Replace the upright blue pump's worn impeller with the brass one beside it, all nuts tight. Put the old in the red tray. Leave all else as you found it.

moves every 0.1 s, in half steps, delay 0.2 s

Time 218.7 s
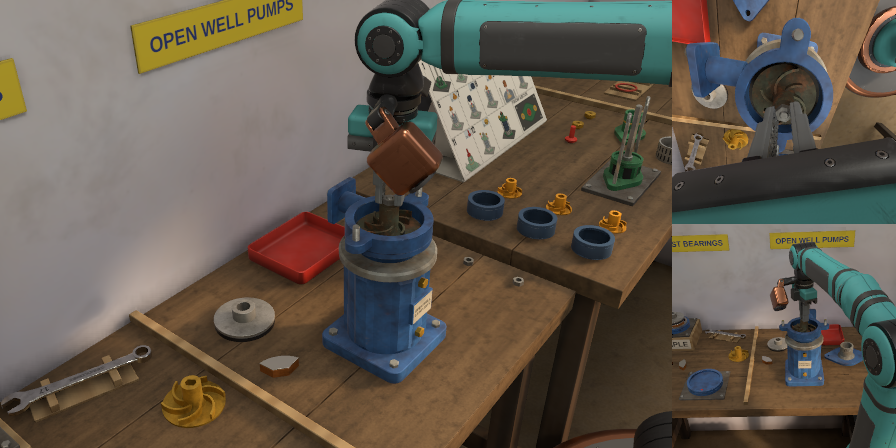C532 R514621459500600500598500482016

R502498498500366500500
R502498498500400500500
R502498498500444500500
hold
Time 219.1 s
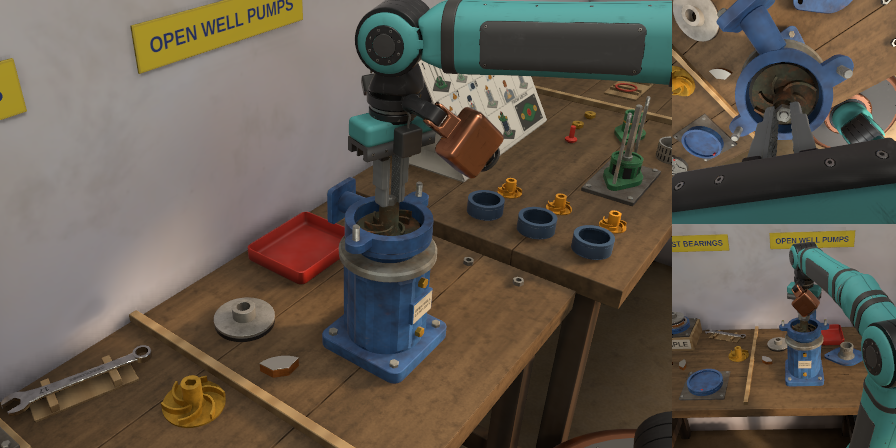C532 R514621459500600500585500552016

hold
hold
R502498500500500500510
hold
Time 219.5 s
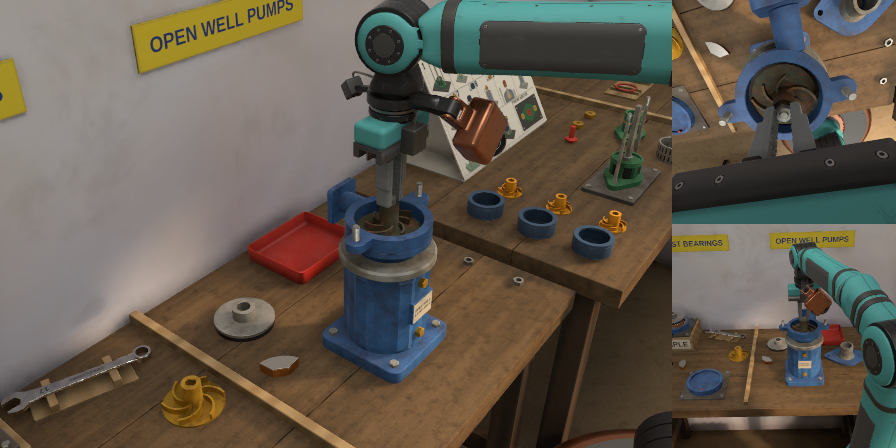C532 R514621459500600500563500578016

hold
hold
R502498498500504500500
R502498498500538500500
R502498498500582500500
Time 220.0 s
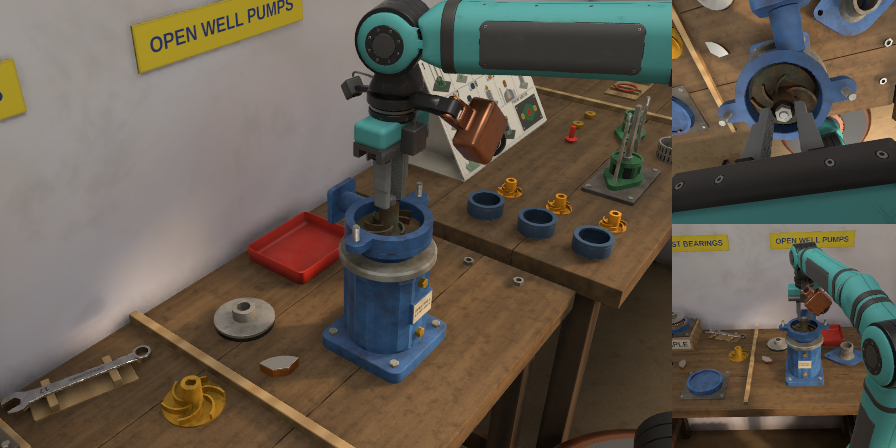C532 R514621459500600500562500578026

R502498500500618500500
R502498500500632500500
R502498500500636500500
R502498498500638500500
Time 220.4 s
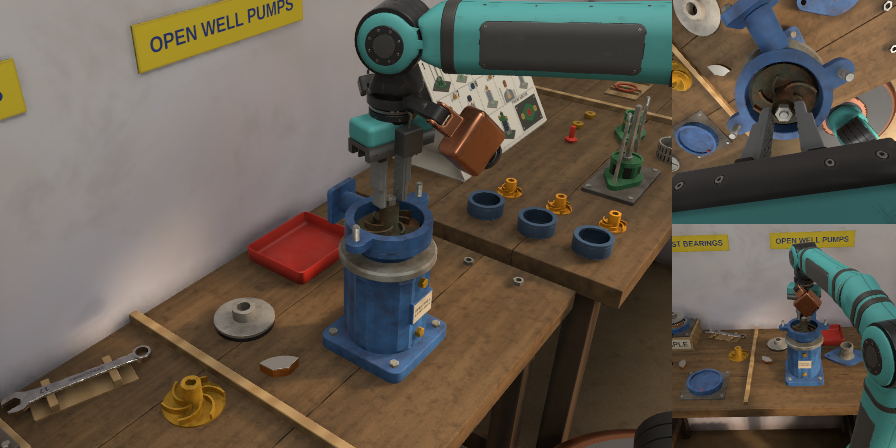C532 R514621459500600500588500548026

R502498498500638502500
R502498498500638502500
R502498500500636502500
R502498500500636500500
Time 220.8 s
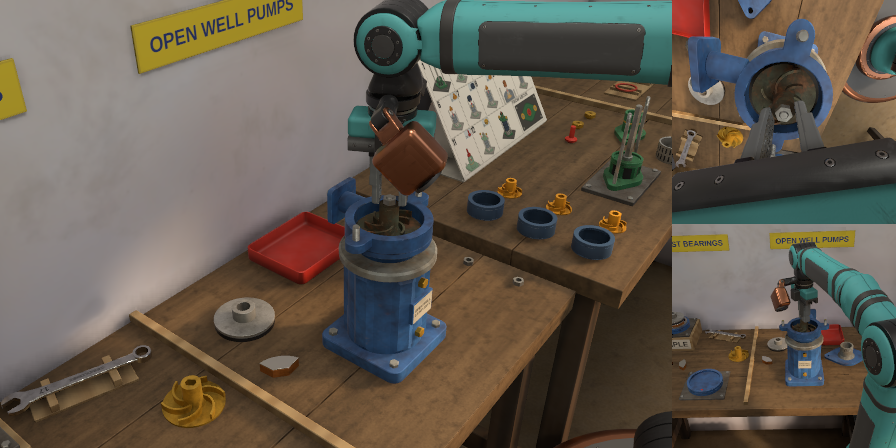C532 R514621459500600500595500468026

R502498500500636500500
R502498500500638500500
R502498498500638502500
R502498498502638502500
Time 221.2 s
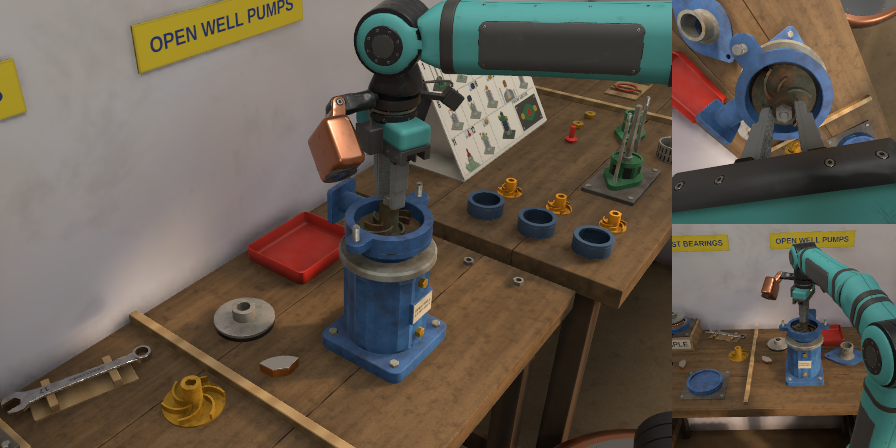C532 R514621459500600500550500413026

R502498498502636502500
R502498500500636500500
R500498500500636500500
R500498500500638500500
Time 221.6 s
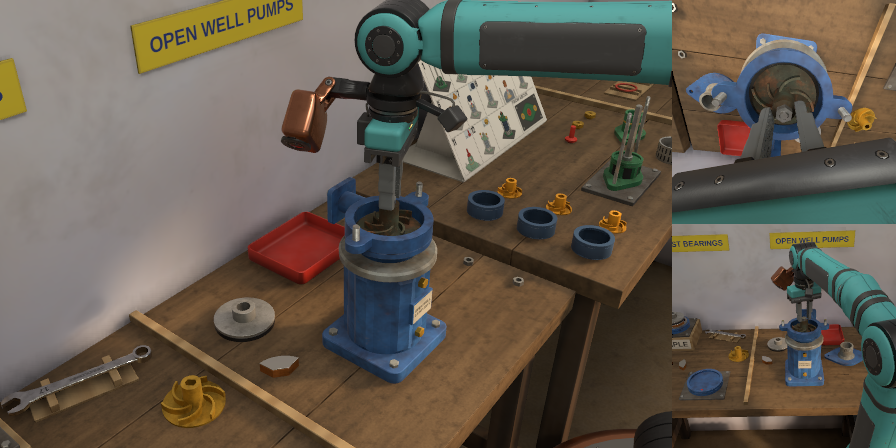C532 R514621459500600500469500405026

R502496498502638500500
R502496498502638500500
R502498498500636500500
R502498500500636500500
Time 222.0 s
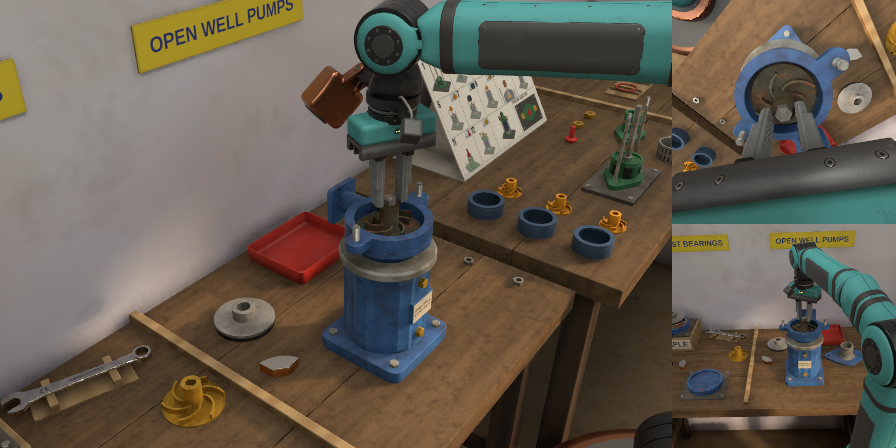C532 R514621459500600500405500468026

R502498500500636500500
R502498500500638500500
R502498498500638500500
R502498498500608500500
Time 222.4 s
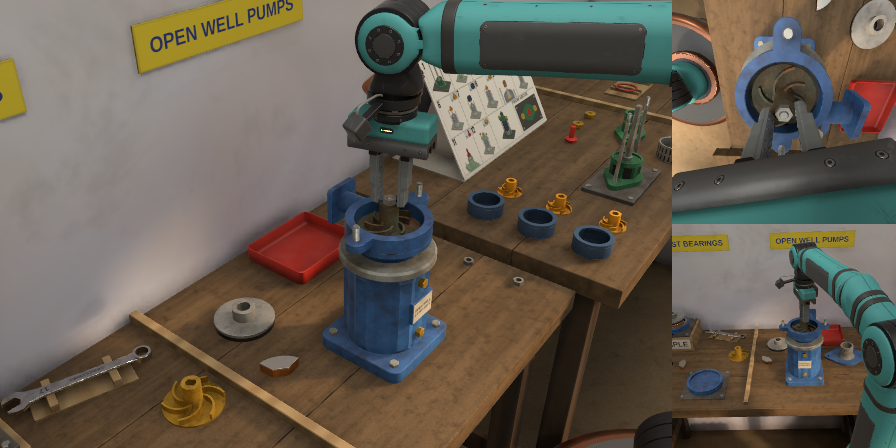C532 R514621459500600500408500539026

R502498498500564500474
hold
hold
hold
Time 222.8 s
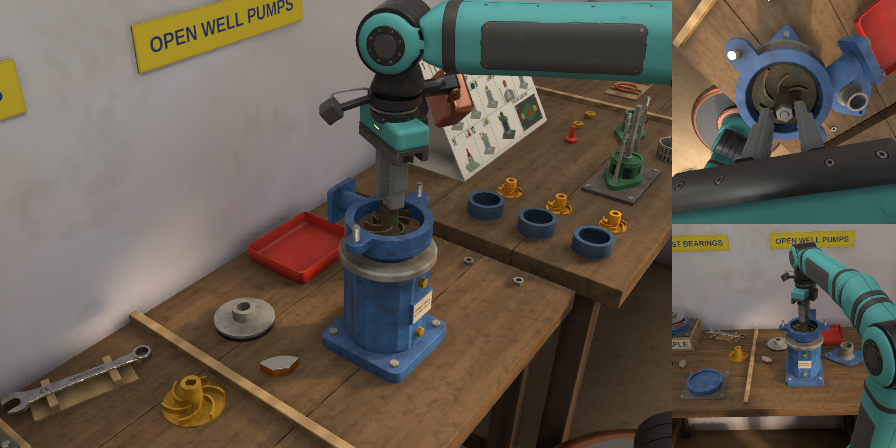C532 R514621459499600500459500591026

hold
hold
hold
R502498500500470500500
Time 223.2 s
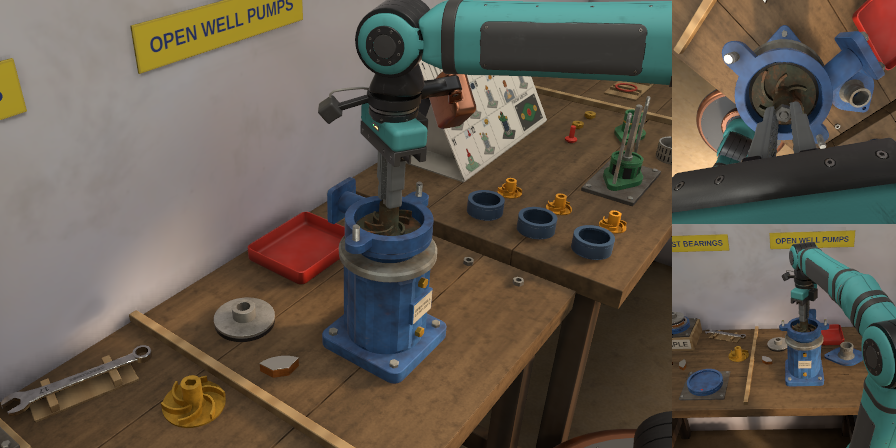C532 R514621459500600500464500593016

R502498500500426500500
R502498500500388500500
R502498498500370500500
R502498498500364500500
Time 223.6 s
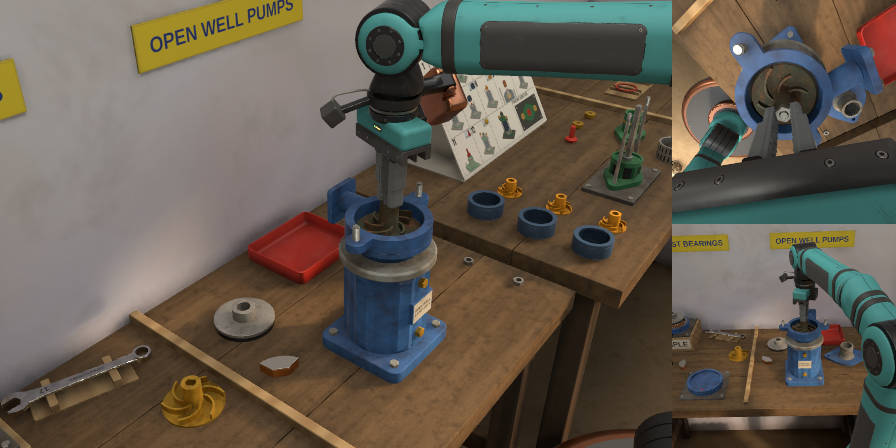C532 R514621459500600500442500581016

R502498498500362500500
R502498498500362500500
R502498498500364500500
R502498498500364500500
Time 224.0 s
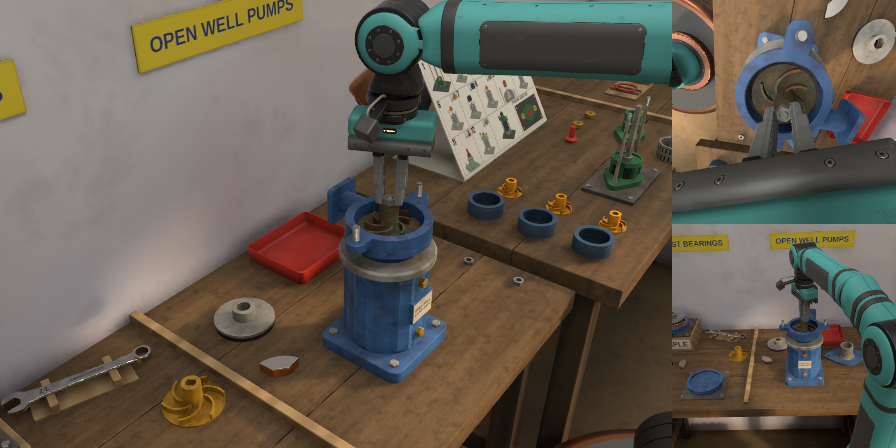C532 R514621459500600500401500513016

R502498498500364500500
R502498498500362500500
R502498498500362500500
R502498500500362500500
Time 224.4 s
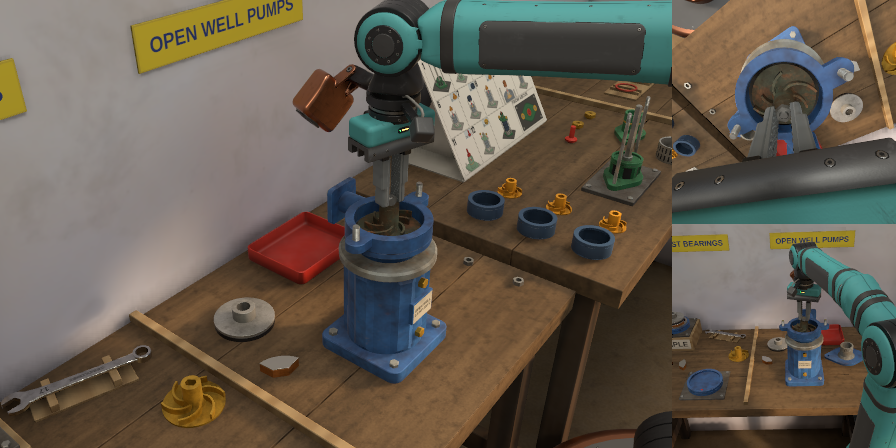C532 R514621459500600500423500436016

R502498500500364500500
R502498500500364500500
R502498498500364500500
R502498498500362500500
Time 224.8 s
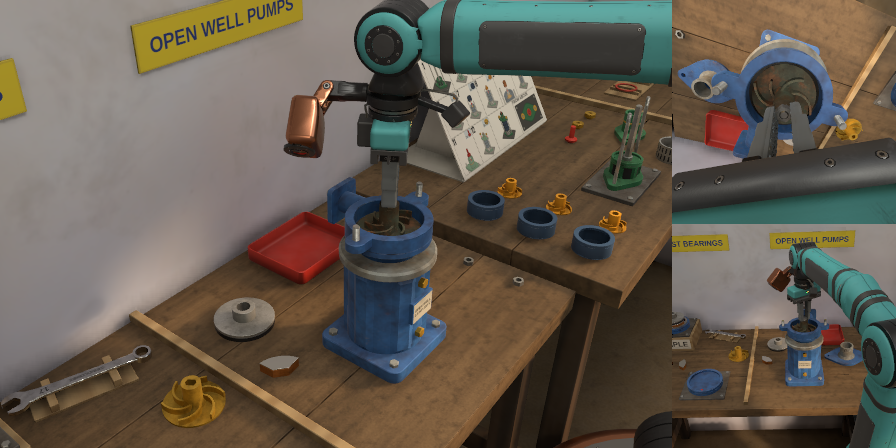C532 R514621459500600500496500400016

R502498498500362500500
R502498498500362500500
R502498500500364500500
R502498500500364500500
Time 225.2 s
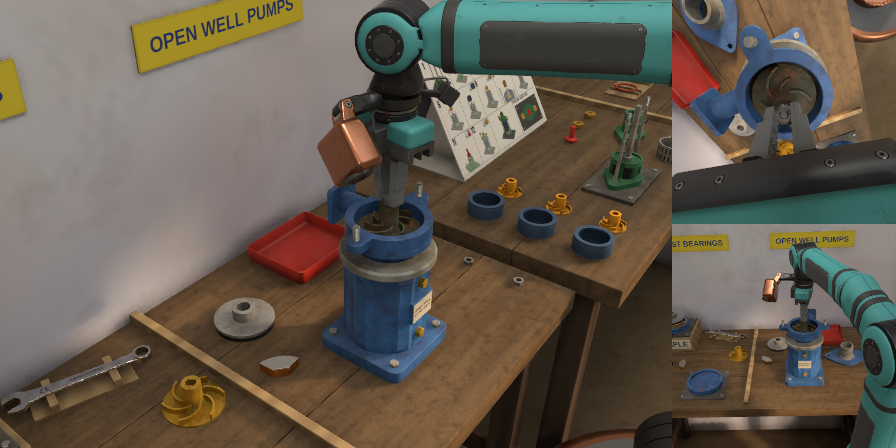C532 R514621459500600500571500430016

R502498500500364500500
R502498500500362500500
R502498500500362500500
R502498500502362500500
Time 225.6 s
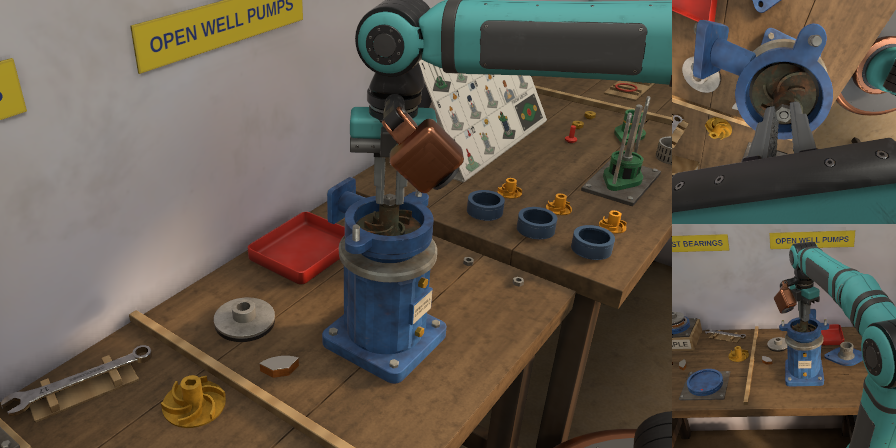C532 R514621459500600500600500505016

R502498498502384500500
R502498498502428500500
hold
hold
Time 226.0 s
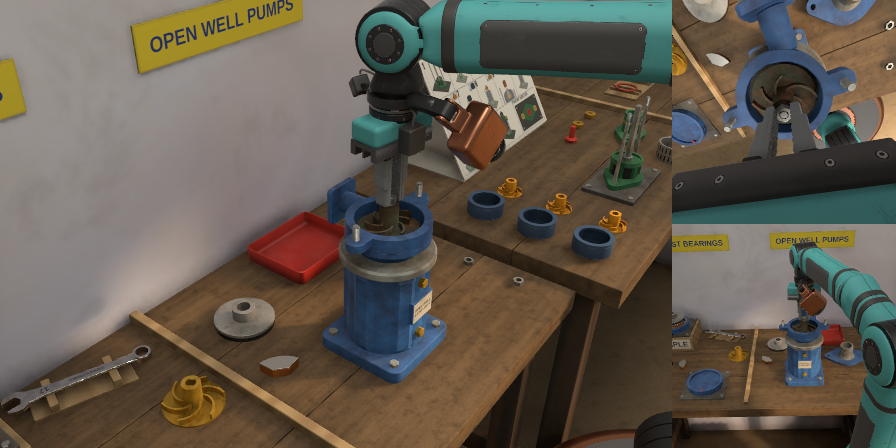C532 R514621459500600500568500573016

hold
hold
R502498500500500500510
hold
hold
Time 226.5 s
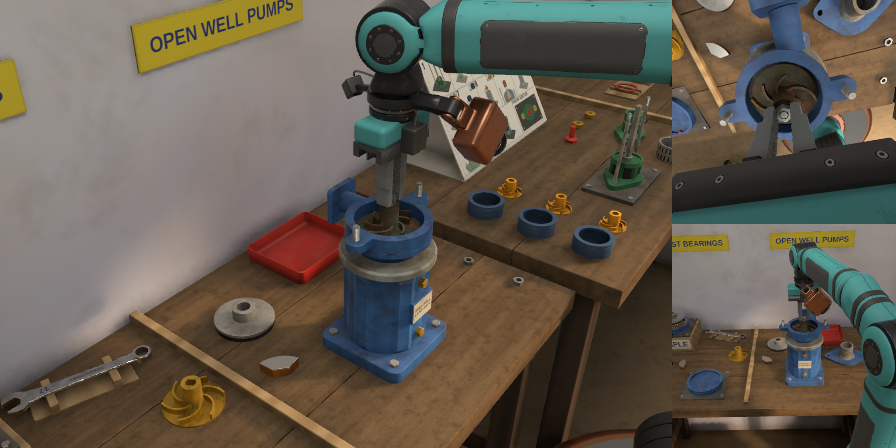C532 R514621459500600500563500578016

hold
R502498498500520500500
R502498498500564500500
R502498498500604500500
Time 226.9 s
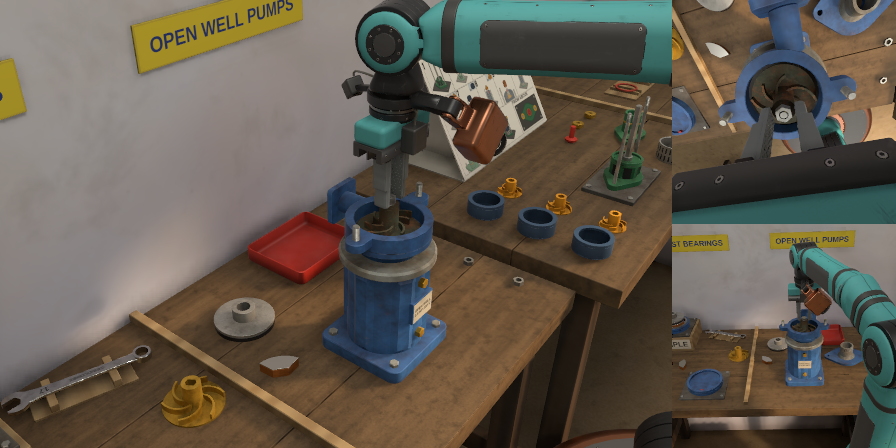C532 R514621459500600500563500578026

R502498500500628500500
R502498500500636500500
R502498500500638500500
R502498500500638500500
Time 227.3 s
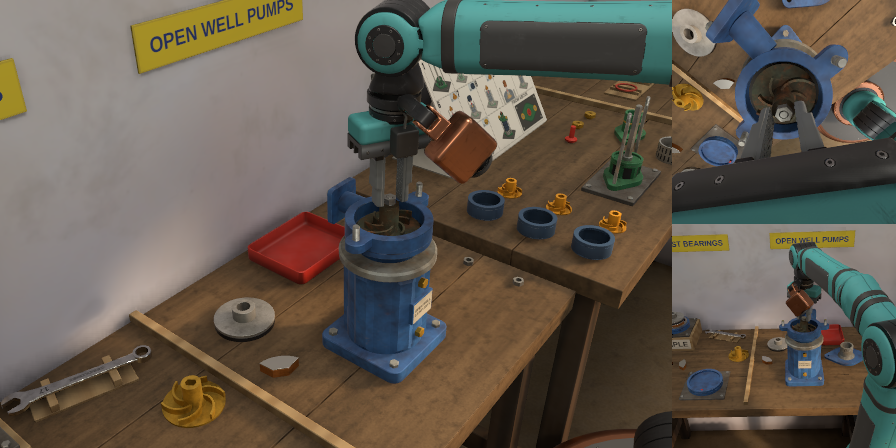C532 R514621459500600500596500528026

R502498498500636502500
R502498498500636502500
R502498498500636502500
R502498500500638502500
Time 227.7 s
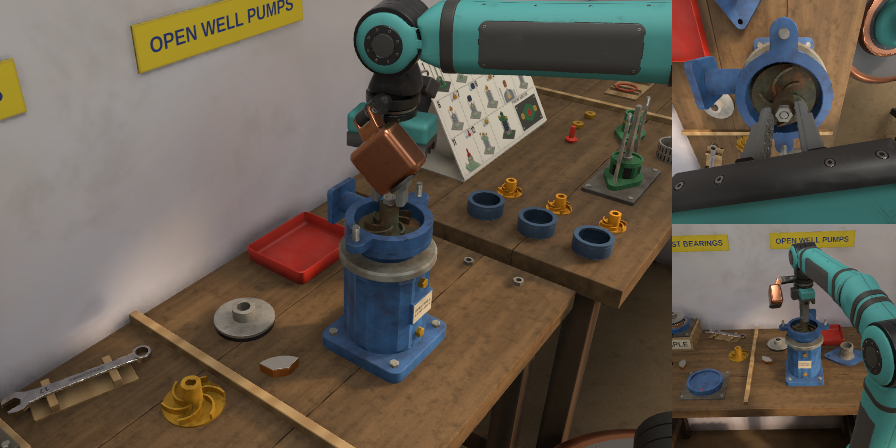C532 R514621459500600500585500448026

R502498500500638502500
R502496500500638500500
R502496498500636500500
R500498498500636500500
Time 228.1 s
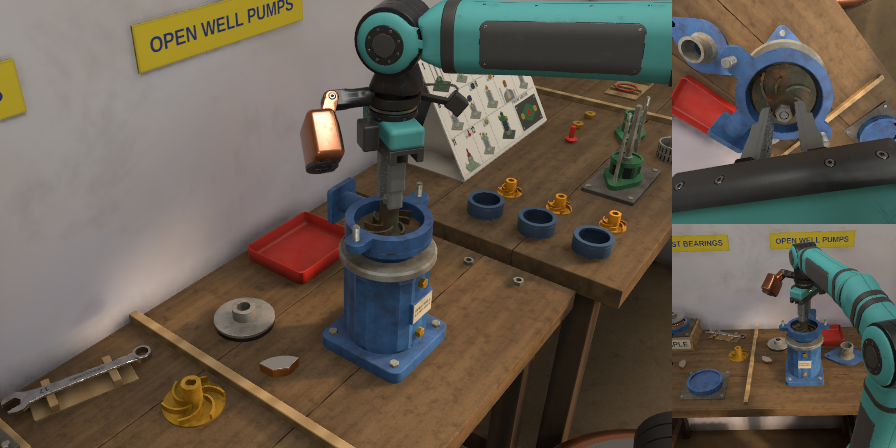C532 R514621459500600500518500402026

R502498498502636502500
R502498500502638502500
R502498500502638500500
R502498500500638500500
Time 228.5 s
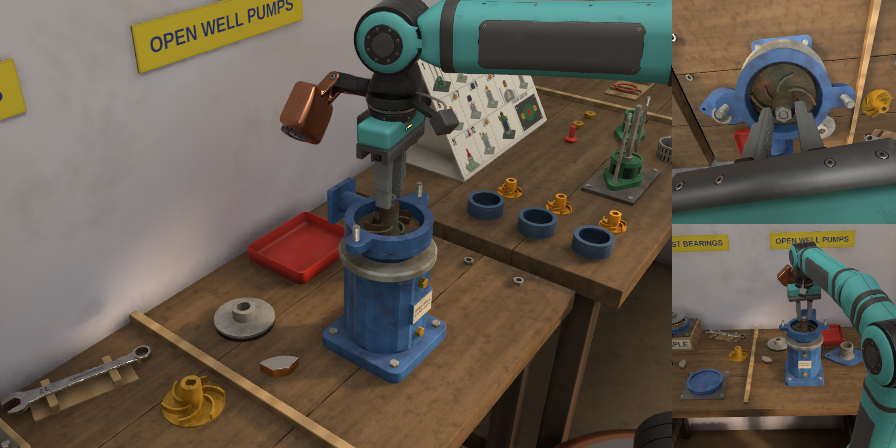C532 R514621459500600500440500420026

R500498498500636500500
R502498498500636500500
R502498498500636500500
R502498500500638500500
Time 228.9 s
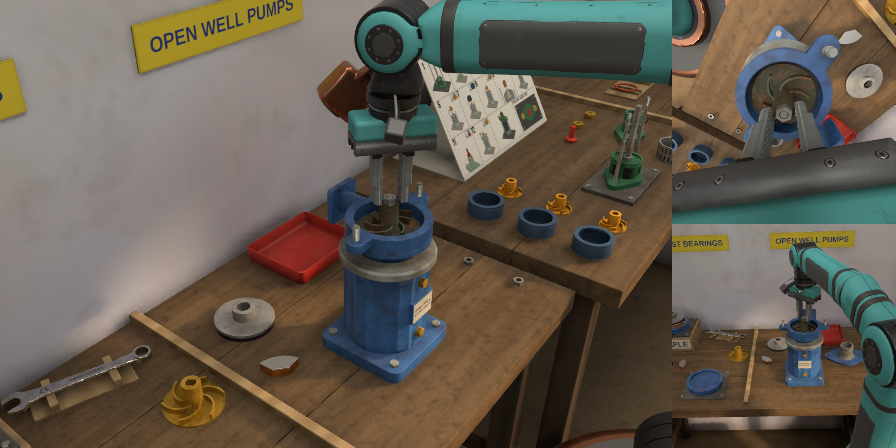C532 R514621459500600500400500490026

R502498500500638500500
R502498500500638500500
R502498500500622500500
R502498500500582500500
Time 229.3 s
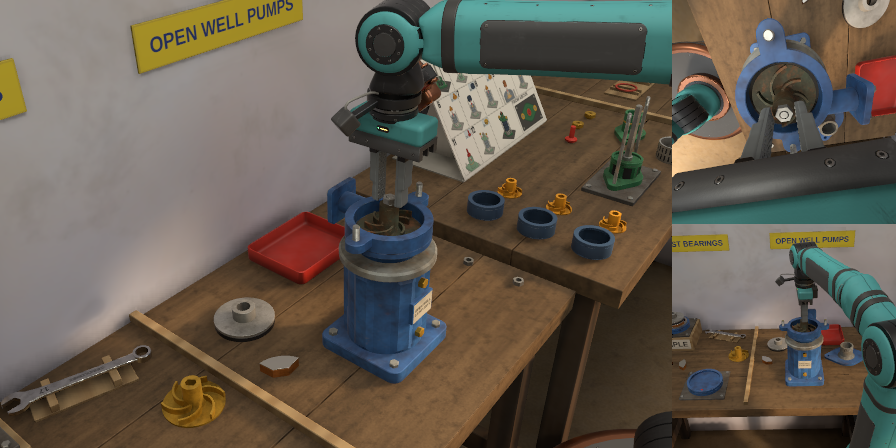C532 R514621459500600500426500567026

R502498498500538500474
hold
hold
hold
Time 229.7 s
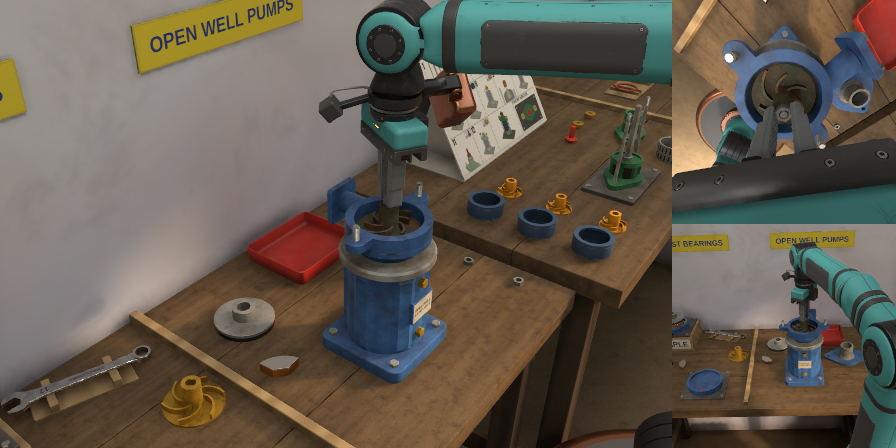C532 R514621459499600500464500593016

R500498498500486500500
R500498498500446500500
R500498498500402500500
R502498498500374500500
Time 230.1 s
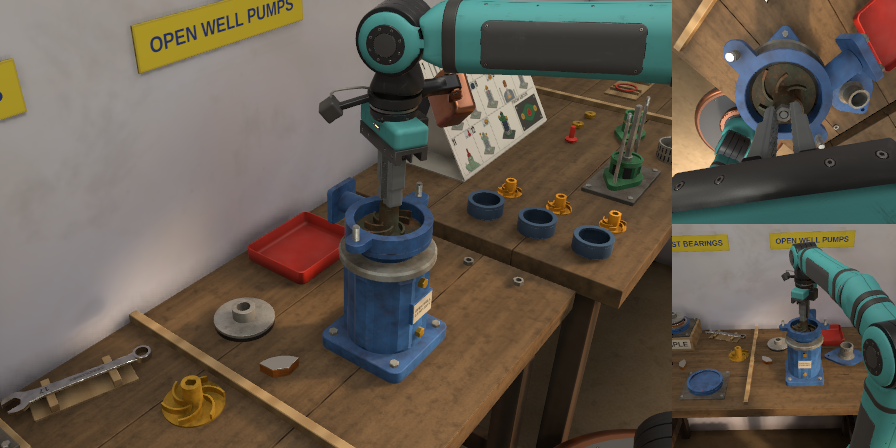C532 R514621459500600500460500591016

R502498498500364500500
R502498498500362500500
R502498498500362500500
R502498498500362500500
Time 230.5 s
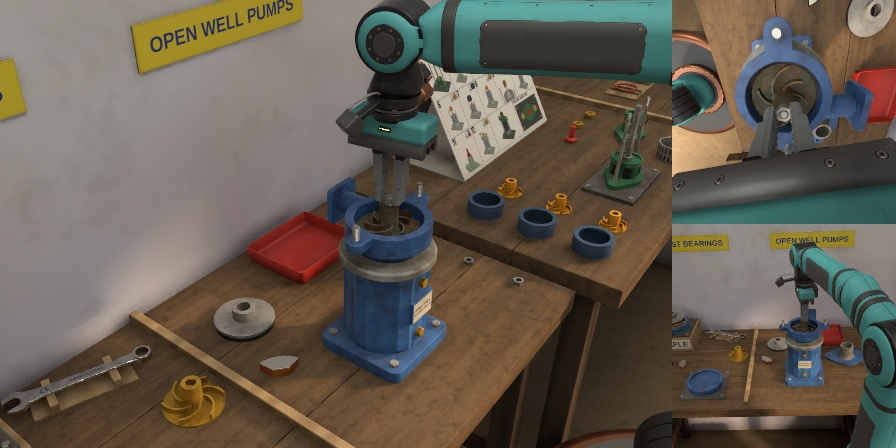C532 R514621459500600500409500541016

R502498498500362500500
R502498498500362500500
R502498498500362500500
R502498498500362500500
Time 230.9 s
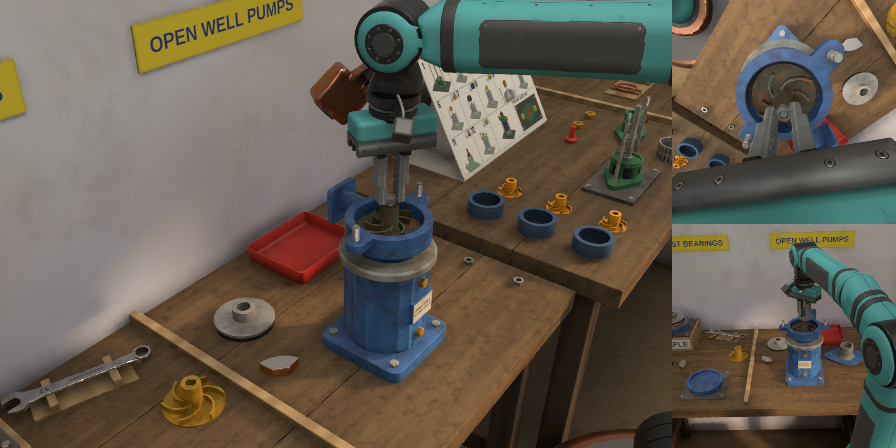C532 R514621459500600500408500461016

R502498498500362500500
R502498498500362500500
R502498498500362500500
R502498498500362500500
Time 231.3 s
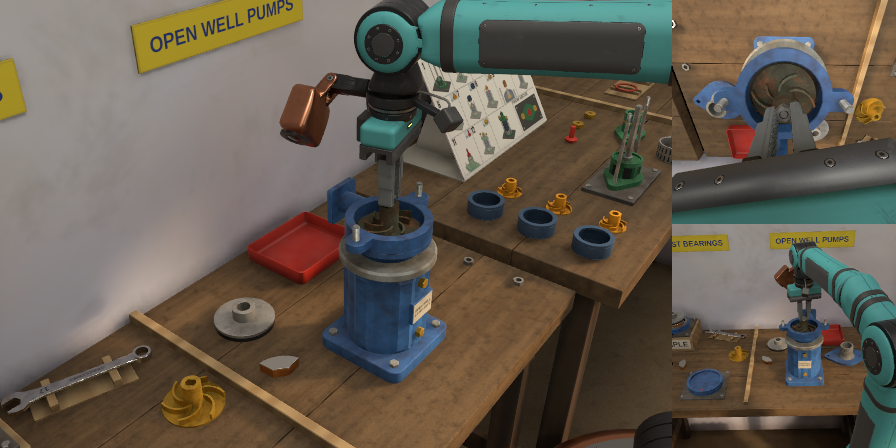C532 R514621459500600500468500405016

R502498498500364500500
R502498500500364500500
R502498500500364500500
R502498500500362500500
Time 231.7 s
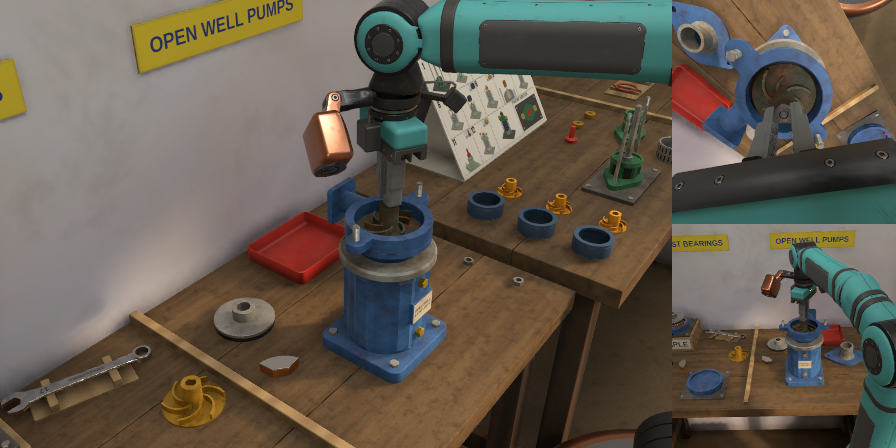C532 R514621459500600500539500408016

R502498500500362500500
R502498500500362500500
R502498500500364500500
R502498500500364500500
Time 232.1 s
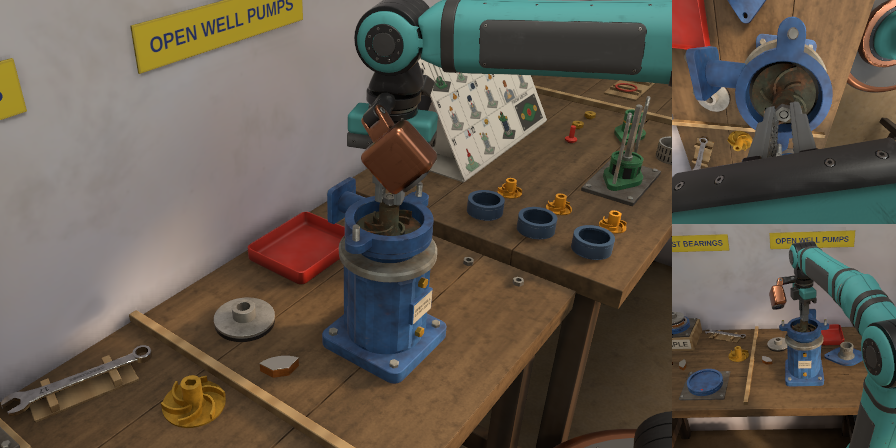C532 R514621459500600500597500477016

R502498500500364500500
R502498500500370500500
R502498500500408500500
hold
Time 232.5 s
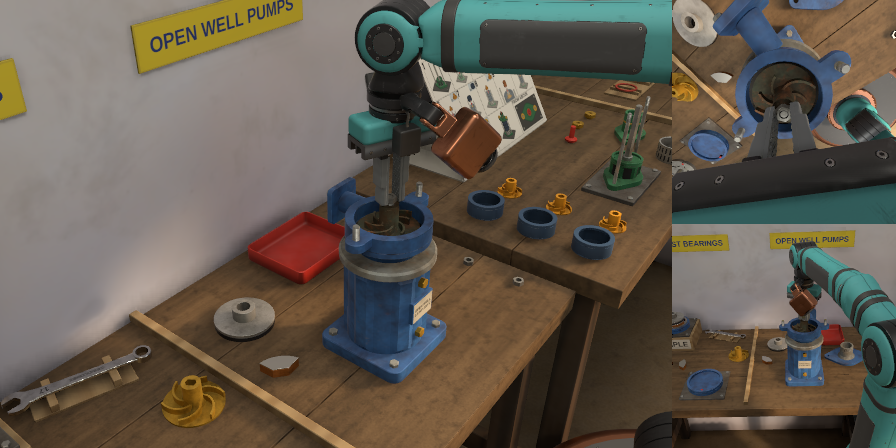C532 R514621459500600500583500556016

hold
hold
hold
R502498500500500500510
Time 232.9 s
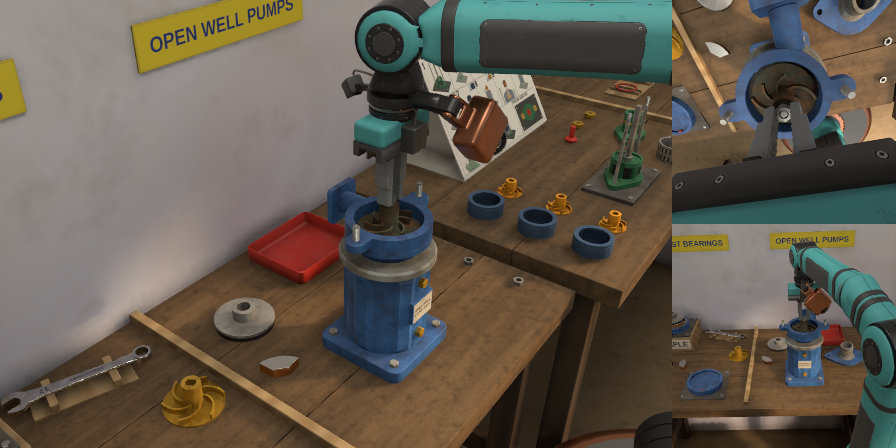C532 R514621459500600500563500578016

hold
R502498500500506500500
R502498498500546500500
R502498498500590500500
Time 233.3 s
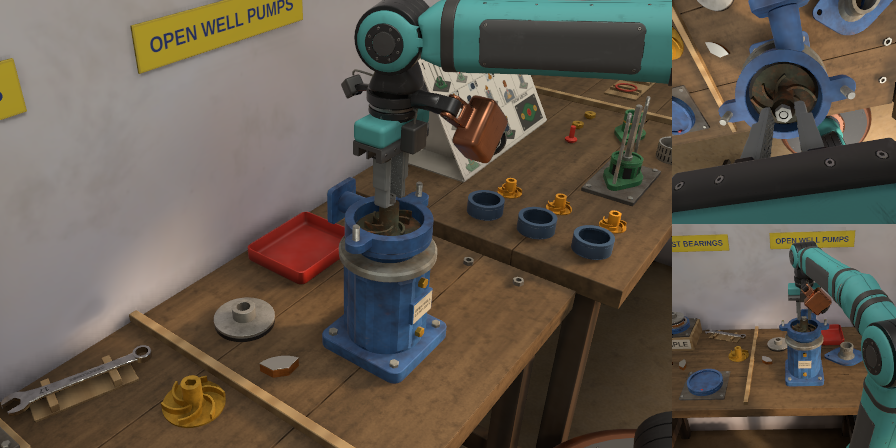C532 R514621459500600500563500578026

R502498498500622500500
R502498500500634500500
R502498500500636500500
R502498500500638502500
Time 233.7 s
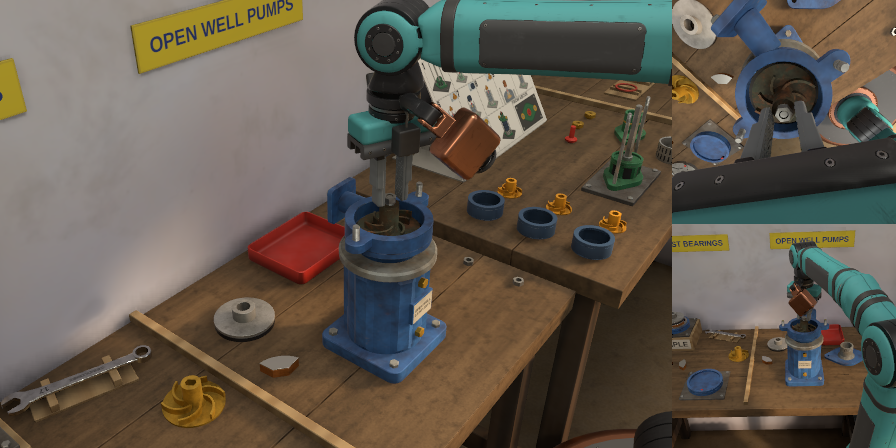C532 R514621459500600500593500535026

R502498498500638502500
R502496498500638502500
R500496498500636500500
R500498500500636500500
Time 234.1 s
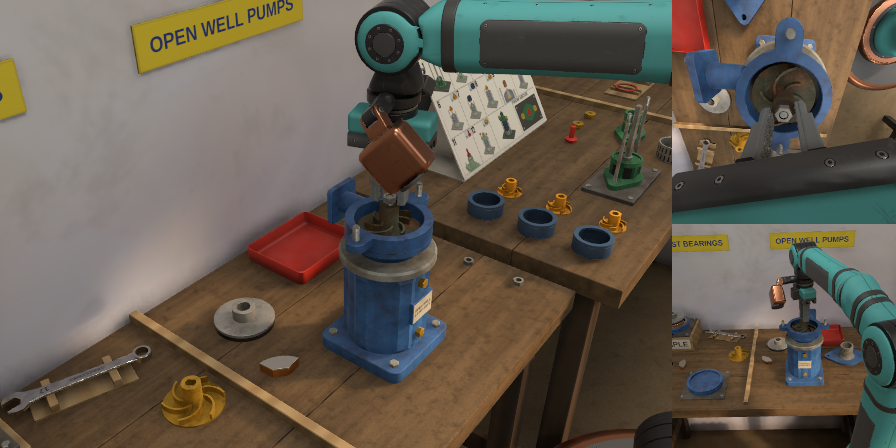C532 R514621459500600500589500455026

R502498500500636500500
R504498500500638502500
R504498498500638502500
R502498498502638502500
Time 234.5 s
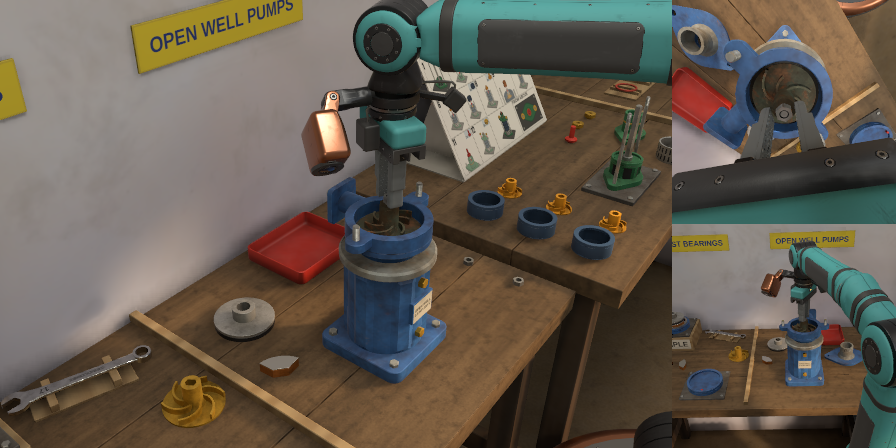C532 R514621459500600500527500404026

R500498500502636500500
R500498500500636500500
R502498500500636500500
R502498498500638500500
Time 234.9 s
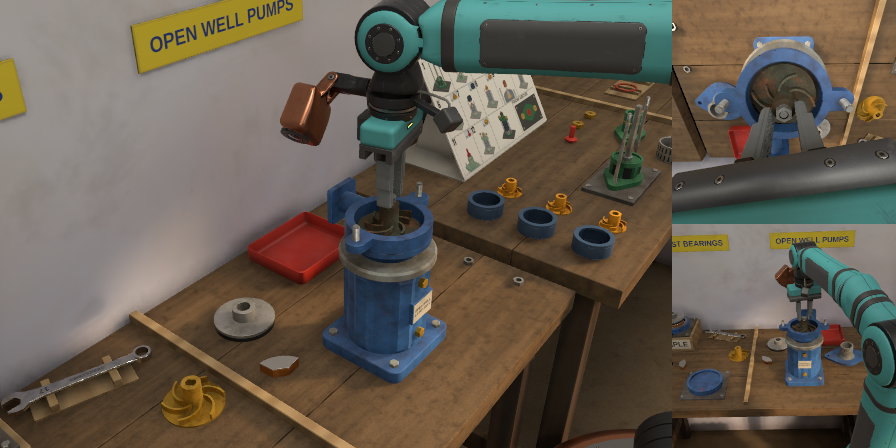C532 R514621459500600500456500410026

R502498498502638500500
R502498498502638500500
R502498500500636500500
R502498500500636500500
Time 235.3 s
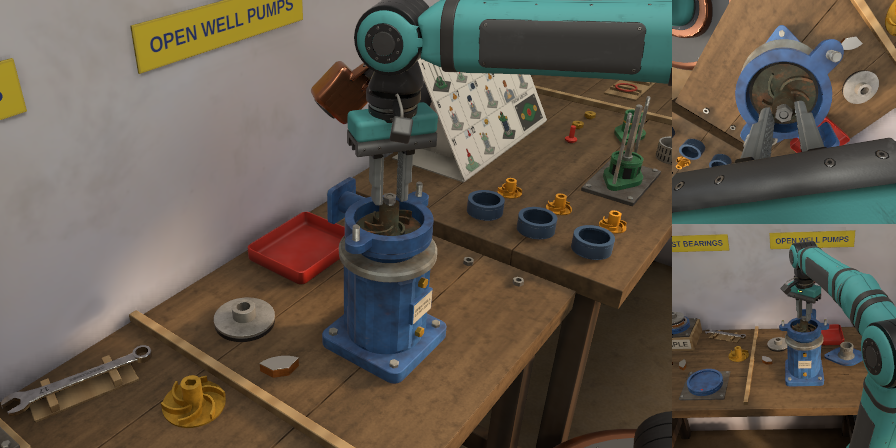C532 R514621459500600500402500482026

R502498500500636500500
R502498498500638500500
R502498498500634500500
R502498498500600500500
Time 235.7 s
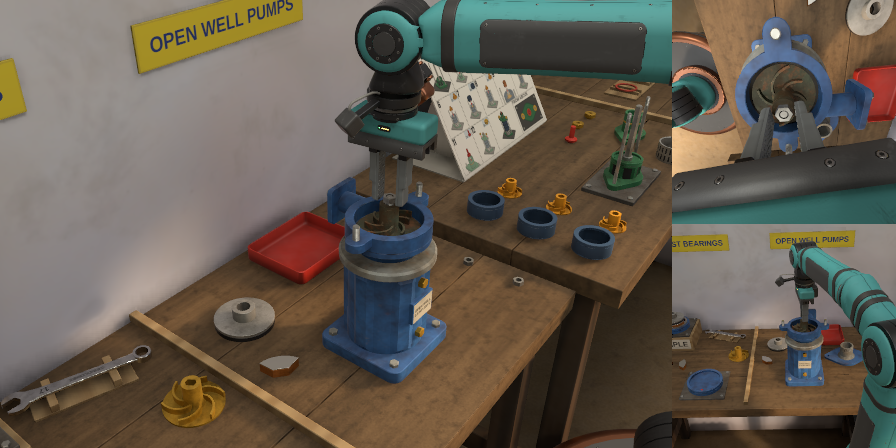C532 R514621459500600500420500561026

R500498500500554500474
hold
hold
R502498500500500500500
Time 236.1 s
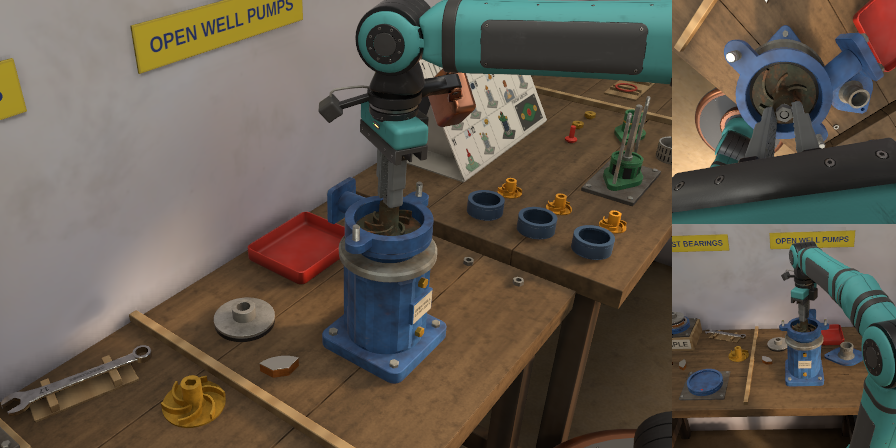C532 R514621459500600500462500593020

R502498500500498500500
R502498498500462500500
R502498498500418500500
R502498498500382500500
R502498500500368500500
